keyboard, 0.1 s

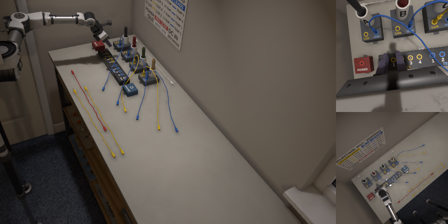R -261 1089 1710, 42 86 29, 57 1 -82, 21. Base. Camera 2047, 7 69 72, 99 -10 0

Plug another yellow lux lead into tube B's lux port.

> a2 s13 k1 e3 j3
